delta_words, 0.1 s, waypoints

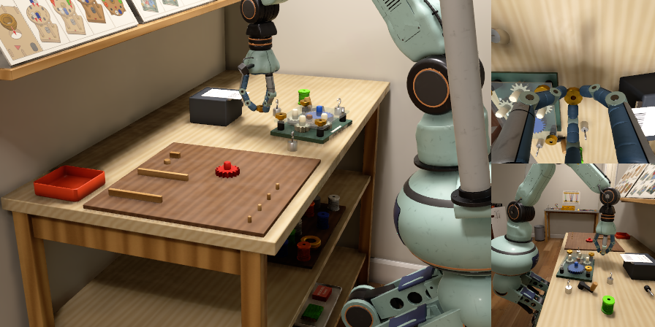R 36 480 1678, 2 100 0, -50 1 87, 24, tips 0 -20 147, 18 10 147, -17 10 146. Base. Camera 554, 0 36 93, 100 1 0

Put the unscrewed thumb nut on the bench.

R left 36 down 48 near 7 cw 28 tipleft 1 close 14t500512495i486491493m512493494 B500500500
